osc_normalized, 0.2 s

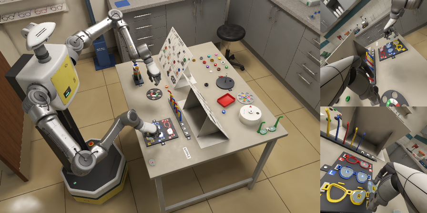R 620 -104 55, 1 0 -100, 99 12 1, 14, tips 16 29 122, 18 72 123, 7 48 70, -11 45 63. L 570 270 153, 0 -1 -100, -72 70 0, 15, tips 16 -29 122, 18 -72 123, 7 -47 80, -11 -44 71. Base. Camera 888 -948 1298, -16 65 -74, 98 16 -7

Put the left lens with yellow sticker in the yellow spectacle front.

[-0.158, 0.218, 0.005, 0.002, 0.001, 0.102, 1.00, 0.000, 0.000, 0.000, 0.000, 0.000, 0.000, 0.000, 0.000, 0.000, 0.000, 0.000, 0.000, 0.000, 0.002, 0.000, 0.000, 0.000, 0.000, 0.72, 0.000, 0.000, 0.000, 0.000, 0.000, 0.000, 0.000, 0.000, 0.000, 0.000, 0.000, 0.000, 0.000, 0.000, 0.000]
